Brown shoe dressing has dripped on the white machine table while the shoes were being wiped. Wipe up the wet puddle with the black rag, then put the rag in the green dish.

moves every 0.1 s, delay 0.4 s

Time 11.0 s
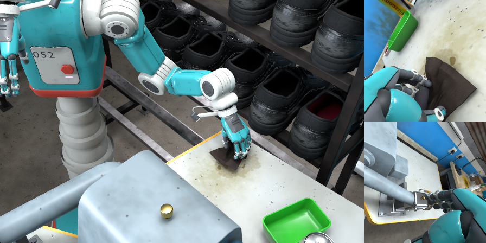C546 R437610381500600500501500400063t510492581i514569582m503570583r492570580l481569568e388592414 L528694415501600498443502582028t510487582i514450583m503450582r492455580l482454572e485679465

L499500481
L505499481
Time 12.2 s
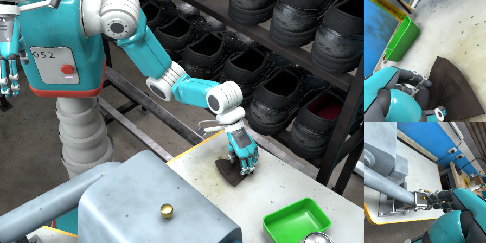C546 R437610381500600500501500400063t510492581i514569582m503570583r492570580l481569568e388592414 L533694405501600498443502582028t510488582i514450583m503451582r492455580l482454572e491677458

L483500512
L480499507
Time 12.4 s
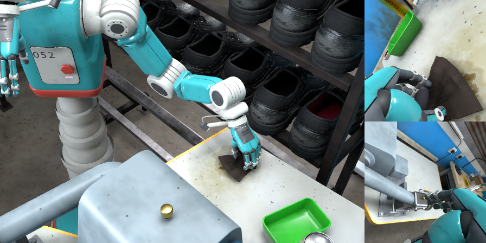C546 R437610381500600500501500400063t510492581i514569582m503570583r492570580l481569568e388592414 L534694409501600498443502582028t510488582i514450583m503450582r492455580l482454572e491677460

L479499500
L480500493
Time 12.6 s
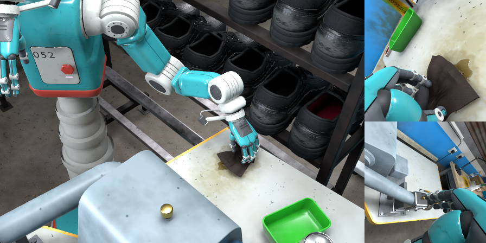C546 R437610381500600500501500400063t510492581i514569582m503570583r492570580l481569568e388592414 L533694413501600498444502582028t510488582i514450583m503450582r492455580l482454572e489677464

L484500487
L490499483
